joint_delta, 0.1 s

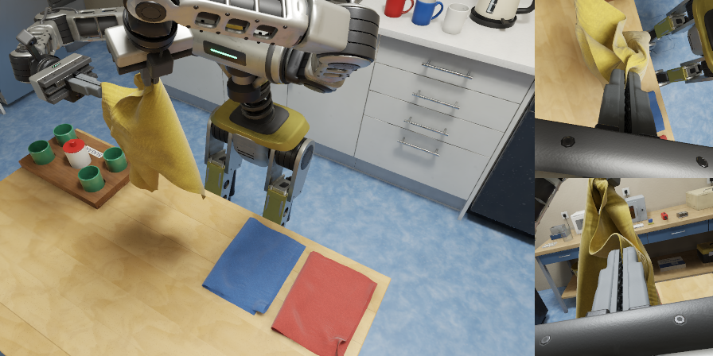R joints 77 63 -69 111 -8 43 -78, 407 -76 1246, 0 100 7, 100 0 0, 2. L joints 135 26 -106 70 -24 98 113, 401 63 1317, -25 -45 -86, -88 48 0, 2. Torso joints 448. Base. Camera 807 524 1691, -60 -35 -72, -51 86 1

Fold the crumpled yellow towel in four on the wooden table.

R639506442473428550635499 L499508481522507482485498 T498 B500500500
